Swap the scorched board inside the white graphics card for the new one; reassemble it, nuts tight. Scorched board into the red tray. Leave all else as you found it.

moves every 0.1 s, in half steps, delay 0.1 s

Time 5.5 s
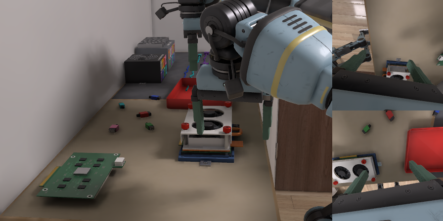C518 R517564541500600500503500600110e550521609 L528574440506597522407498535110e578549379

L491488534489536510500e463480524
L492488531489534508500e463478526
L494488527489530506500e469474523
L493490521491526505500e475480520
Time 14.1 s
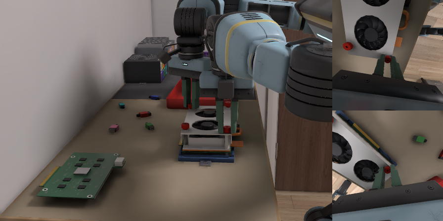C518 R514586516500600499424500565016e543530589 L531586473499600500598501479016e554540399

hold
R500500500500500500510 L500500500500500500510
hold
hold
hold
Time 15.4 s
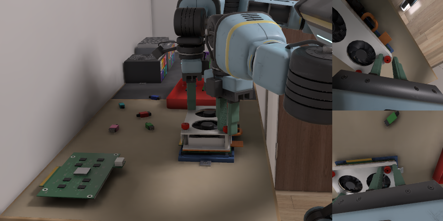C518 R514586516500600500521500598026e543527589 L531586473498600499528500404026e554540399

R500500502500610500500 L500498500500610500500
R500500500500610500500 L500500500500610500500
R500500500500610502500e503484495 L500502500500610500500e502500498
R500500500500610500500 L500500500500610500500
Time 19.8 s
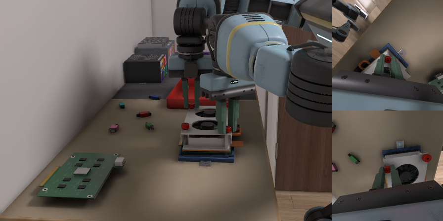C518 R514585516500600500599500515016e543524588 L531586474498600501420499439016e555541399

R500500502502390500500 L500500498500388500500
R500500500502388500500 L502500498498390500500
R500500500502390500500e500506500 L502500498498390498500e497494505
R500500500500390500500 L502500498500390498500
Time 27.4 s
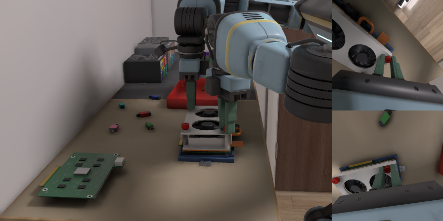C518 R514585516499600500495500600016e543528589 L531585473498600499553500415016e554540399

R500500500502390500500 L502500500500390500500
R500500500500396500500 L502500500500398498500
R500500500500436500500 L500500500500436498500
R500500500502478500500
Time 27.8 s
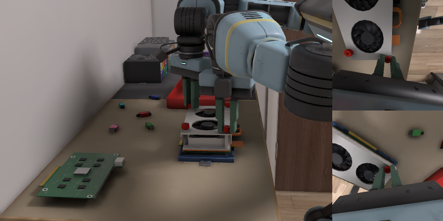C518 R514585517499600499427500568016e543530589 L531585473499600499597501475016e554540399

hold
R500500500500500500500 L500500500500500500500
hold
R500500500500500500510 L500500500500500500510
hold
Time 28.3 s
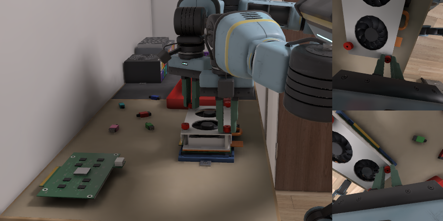C518 R514585517500600499424500565016e543530589 L531585473499600499598501479016e554540399

hold
hold
R500500500500508500500 L500500500500508500500
R500500500500546500500e502488502 L500500500500546500500
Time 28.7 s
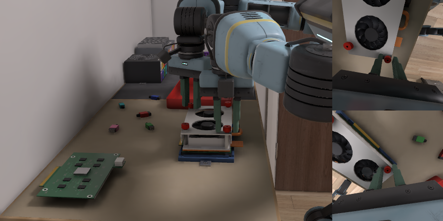C518 R514585517500600499425500566026e543530589 L531585473499600499598501478026e554540399

R500500500500588500500 L500500500500588500500
R500500498500606500500 L500500500500606500500e500496500
R500500500500610500500 L500502500500610500500
R500500500498610500500 L500500500500610500500
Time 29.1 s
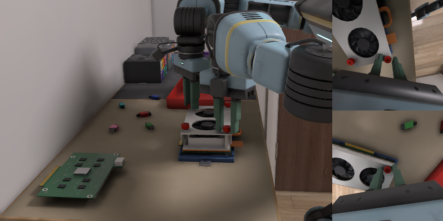C518 R514585516500600500480500598026e543528589 L531585473499600499565500424026e554540399

R500500500498610502500 L500500500500610500500
R500500502500610500500e502486498 L500500500500610500500e502496498
R500500500500610500500 L500500500500610500500
R500498500500610500500 L500500500500610500500
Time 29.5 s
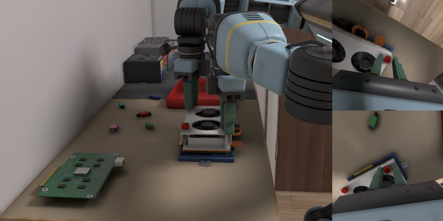C518 R514585517500600500559500581026e543526588 L531585473498600500487499401026e555540399

R500500500500610500500 L500500500500610500500
R500500500500610500500 L500500500500610500500e502500498
R500500500498610502500 L500500500500610500500
R500500500498610502500e504480499 L500500500500610500500
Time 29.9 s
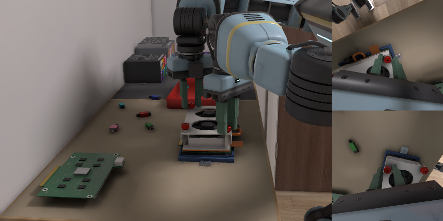C518 R514585516500600501600500510026e543524588 L531585473498600501417498444026e555541399

R500500500500610500500 L500500500500610500500
R500500500500610500500 L500500500500610500500e500500500
R500500500500610500500 L500500500500610500500
R500500500500610500500 L500500500500610500500
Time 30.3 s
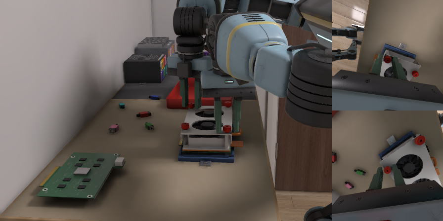C518 R514585516500600501581500441026e544521587 L531585473498600501401498513026e555542399

R500500500500610500500 L500500500500610500500e498500502
R500500500498610502500 L500500500500610500500
R500500500498610502500e506478497 L500500500500610500500
R500498500500610500500 L500500500500610500500
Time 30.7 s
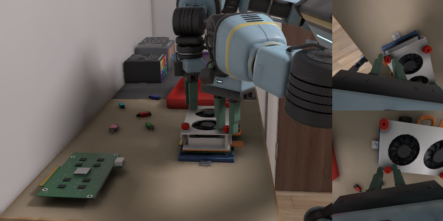C518 R514586517500600500500500400026e545517587 L531585474499600501452499588026e554542399

R500498500500610500500 L500500500502610500500e500498500
R500500500500610500500 L500500500502610500500
R500500500500602500500 L500500500500602500500
R500500500500564500500 L500500500500564500500
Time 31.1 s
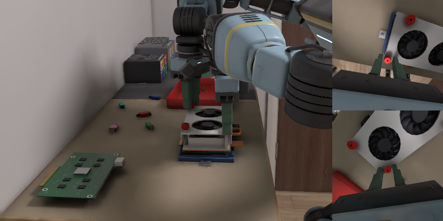C518 R514585517500600500426500433026e546513585 L531585473500600501533499595026e554543400

R500500500500522500500 L500500500500522500500
hold
R500500500500500500483 L500500500500500500483
hold
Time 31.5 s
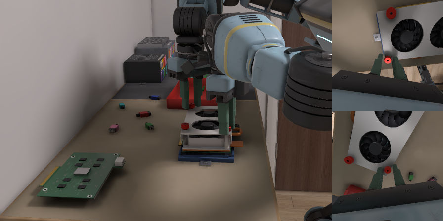C518 R514585517500600500414500448026e546513585 L531585473500600500550500587026e554543400

hold
hold
R500500500500492500500 L500500500500492500500
R500500500500452500500 L500500500500452500500e502494498
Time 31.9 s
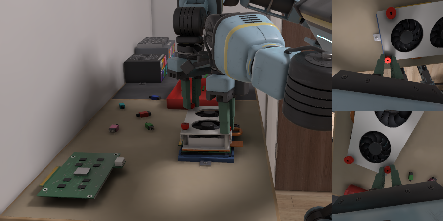C518 R514585516500600500414500448016e546513585 L531585474500600500550500587016e554543400

R500500500500412500500 L500500500500412500500
R500500500500394500500 L500500500500394500500
R500500500500390500500e497514507 L500500500500390500500
R500500500502390500500 L500500500498390500500
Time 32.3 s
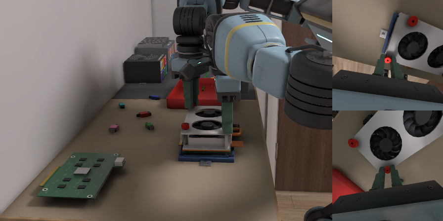C518 R514585516500600500464500407016e545516587 L531585474500600501486499599016e555543399

R500500500502390500500 L500500500498390500500e500490500
R500500500500390498500 L500500500500390500500
R500500500500390498500 L500500500500390500500
R500500500502390500500 L500500500500390500500
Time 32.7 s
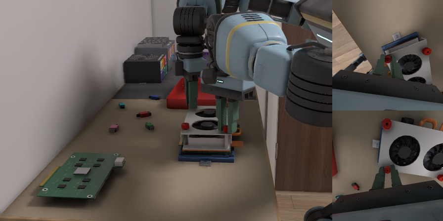C518 R514585516500600500545500411016e544520587 L531585474499600502417498556016e555542399

R500500500502390500500 L500500500500390500500
R500500500500390500500e498508502 L500500500500390498500e498494502
R500500500500390500500 L500500500500390500500
R500500500500390500500 L500500500500390500500
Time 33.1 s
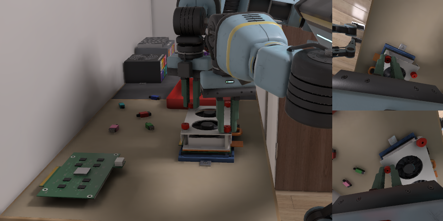C518 R514585516500600500597500474016e544523588 L531585474498600501403498476016e555541399

R500500500500390500500 L500500500500390498500
R500500500502390500500 L500500500500390500500e500494500
R500500500502390500500 L500500498500390500500
R500500500500390500500 L500500498500390500500
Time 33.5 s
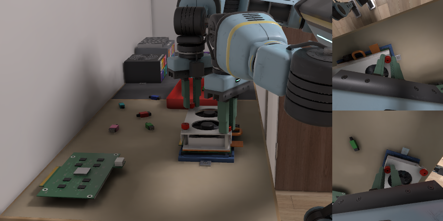C518 R514585516499600500584500555016e543526588 L531585474497600500453499412016e555541399

R500500500500390500500e499508504 L500500498500390498500
R500500500502390500500 L500500500500390498500
R500500500502390500500 L500500498498390500500e498492502
R500500500502390500500 L500500498498390500500
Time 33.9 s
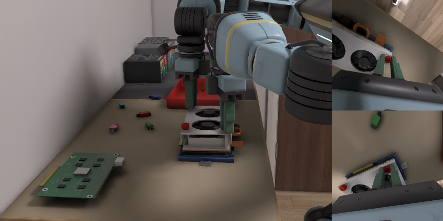C518 R514585516499600500516500599016e543528589 L531585473498600500534500406016e554540399

R500500500502390500500 L500500500498390500500
R500500500502390500500e500502502 L500500500498390500500
R500500500502398500500 L500500500500398500500
R500500500502436500500 L500500500500436500500e500494500
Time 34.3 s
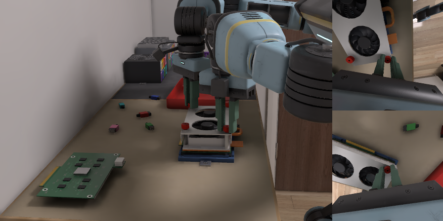C518 R514585516499600499438500578016e543529589 L531585473499600499592501461016e554540399

hold
hold
R500500500500500500500
hold
R500500500500500500510 L500500500500500500510
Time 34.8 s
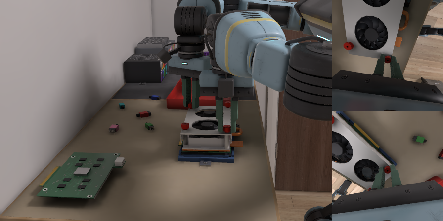C518 R514585516500600499424500565016e543530589 L531585473499600499598501479016e554539399

hold
hold
hold
R500500500500508500500 L500500500500508500500
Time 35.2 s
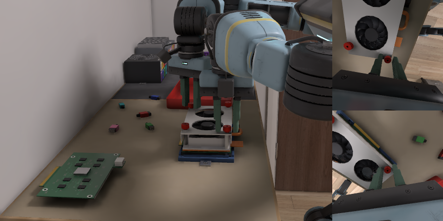C518 R514585516500600499424500565026e543530589 L531585473499600499598501479026e554539399

R500500500500546500500 L500500500500546500500
R500500500500588500500 L500500500500588500500
R500500500500606500500 L500500500500606500500e500500500
R500500500500610500500 L500500500500610500500
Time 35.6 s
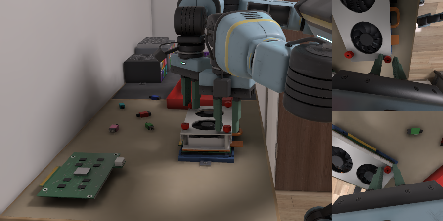C518 R514585516499600500460500592026e543529589 L531585473499600499579501439026e554540399

R500500500500610500500e502486498 L500500500500610500500
R500500500500610500500 L500500500500610500500
R500500500498610500500 L498500498500610500500e502498498
R500500500498610502500 L498500500500610500500
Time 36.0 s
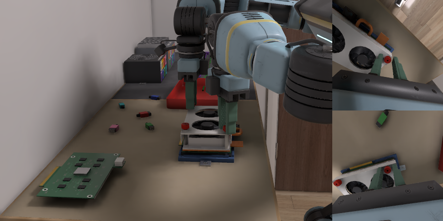C518 R514585516500600500532500595026e543527588 L531585474498600500518500402026e554541399

R500500502500610500500 L500500500500610500500
R500500500500610500500e501486496 L500500500500610500500e502502498
R500500500500610500500 L500500500500608500500
R500500500500608500500 L500500500500608500500
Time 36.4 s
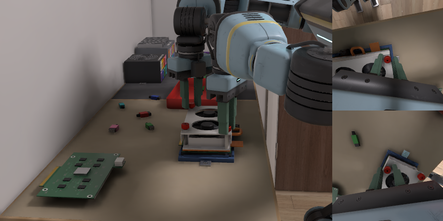C518 R514585516500600501595500530026e543524588 L531585473498600500431499428026e555541399

R500500500500610500500 L500502500500610500500e500502500
R500500500500610502500e504484499 L500500500500610500500
R500500500500610502500 L500498500500610500500
R500498500498610500500 L500500500500610500500
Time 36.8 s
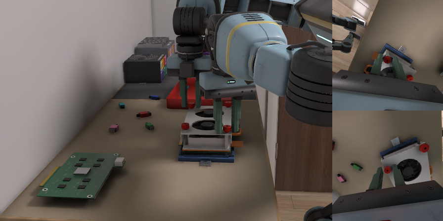C518 R514585517500600501591500459026e544522587 L531585473498600501400498492026e555541399

R500500500498610500500 L500502500500610500500e500500500
R500500502500610500500 L500500500500610500500
R500500500500610500500e505478495 L502498500500610500500
R500500500500610500500 L502500500500610500500
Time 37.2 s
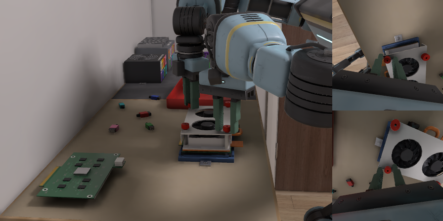C518 R514585517501600500520500402026e545518587 L531585473499600501435499576026e555542399

R500500500500610502500 L500500500502610500500e500498500
R500500500500610500500 L500500500502610500500
R500500500500610500500 L500500500500610500500
R500500498500602500500 L500500500500602500500e498500502
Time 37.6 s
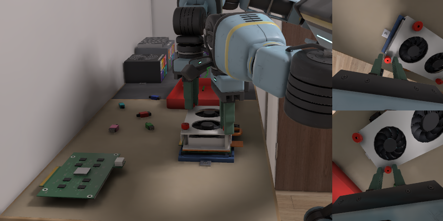C518 R514585517500600500449500414026e545515586 L531585473500600501503499600026e554542399

R500500500500564500500 L500500500500564500500
L500500500
L500500502500504500500
R500500500500500500483 L500500500500500500483
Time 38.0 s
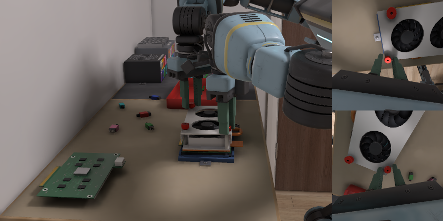C518 R514585517500600500415500448026e546513585 L531585473500600500550500587026e554542400

L500500500
hold
hold
R500500500500492500500 L500500500500492500500
